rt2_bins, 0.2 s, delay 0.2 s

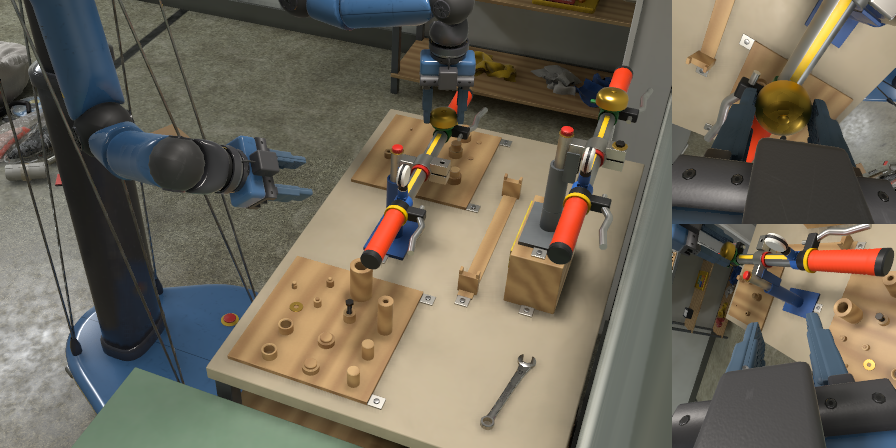R 519 -262 288, 43 75 -50, 51 -66 -55, 42. L 635 110 213, 1 -1 -100, -94 -35 0, 51. Base. Camera 1016 -1218 1088, -32 70 -64, 91 40 -1

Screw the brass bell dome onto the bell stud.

0 128 128 128 128 128 128 141 128 128 128 129 130 43 128 128 128 128
